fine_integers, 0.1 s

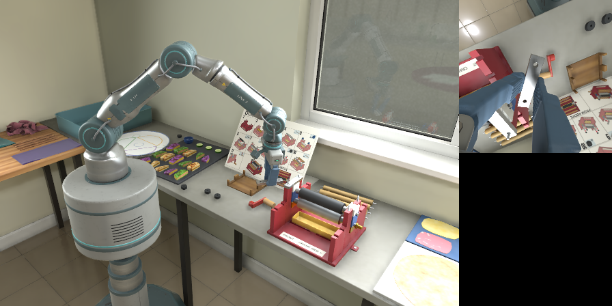R -328 -507 164, 12 -5 -99, 92 -37 13, 21. Base. Camera -1252 244 838, 77 -48 -43, -53 -85 0
-32783,-50732,16374,25040,17000,1129,2057,0,0,0

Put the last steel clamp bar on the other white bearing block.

-34587,-52218,20326,22631,20309,1489,973,5,7,2
